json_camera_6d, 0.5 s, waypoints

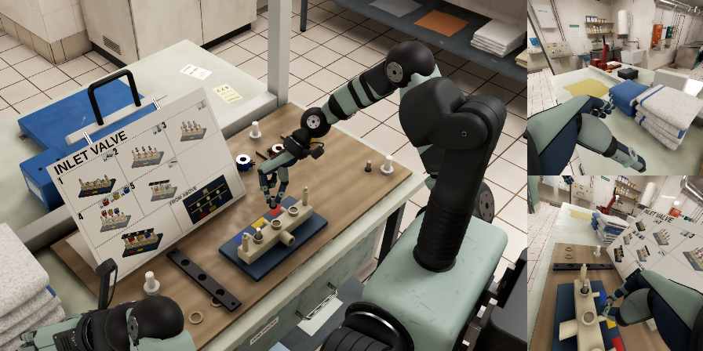R 20 53 1313, -1 97 23, -100 -1 -1, 2, tips 13 27 105, 13 47 106, 6 37 54, -8 35 48. L -324 240 894, -32 10 94, 89 -32 34, 81, tips 13 10 103, 18 -89 104, 3 -90 105, -11 -90 102. Camera 1060, 0 -73 -68
{"right": {"position": [0.020, 0.053, 1.313], "rotation": [0.008, 0.229, -0.973, -1.000, -0.008, -0.011], "gripper": 0.002, "thumb": [0.013, 0.027, 0.105], "index": [0.013, 0.047, 0.106], "middle": [0.006, 0.037, 0.054], "ring": [-0.008, 0.035, 0.048]}, "left": {"position": [-0.324, 0.240, 0.894], "rotation": [-0.332, -0.943, -0.016, 0.886, -0.318, 0.338], "gripper": 0.081, "thumb": [0.013, 0.010, 0.103], "index": [0.018, -0.089, 0.104], "middle": [0.003, -0.090, 0.105], "ring": [-0.011, -0.090, 0.102]}}

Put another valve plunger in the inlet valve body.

{"right": {"position": [0.027, 0.085, 1.313], "rotation": [0.079, 0.222, -0.972, -0.996, 0.054, -0.069], "gripper": 0.000, "thumb": [0.013, 0.035, 0.102], "index": [0.015, 0.037, 0.103], "middle": [0.006, 0.037, 0.054], "ring": [-0.008, 0.035, 0.048]}, "left": {"position": [-0.324, 0.239, 0.894], "rotation": [-0.332, -0.943, -0.015, 0.886, -0.317, 0.338], "gripper": 0.081, "thumb": [0.013, 0.010, 0.103], "index": [0.018, -0.089, 0.104], "middle": [0.003, -0.089, 0.105], "ring": [-0.011, -0.090, 0.102]}}
